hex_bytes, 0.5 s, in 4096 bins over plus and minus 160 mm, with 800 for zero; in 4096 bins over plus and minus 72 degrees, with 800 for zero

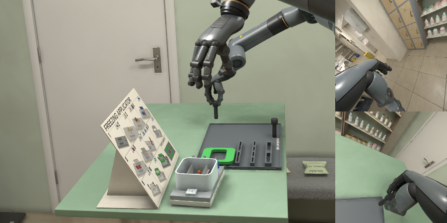R 155 630 2139, 0 100 0, -70 0 71, 18, tips 17 27 123, 25 62 125, 6 62 124, -13 42 57. L 85 285 1181, 0 100 0, 71 0 70, 96, tips 17 13 122, 29 -106 123, 6 -107 125, -18 -107 121. Camera 748, -2 29 96, 100 7 0

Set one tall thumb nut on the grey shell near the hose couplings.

BEB5325A58007FE6D1F8480584F7D97FF7E97F18007E27EF7FE80F7F27FF800800800800800000800800800800800800800800800800800800
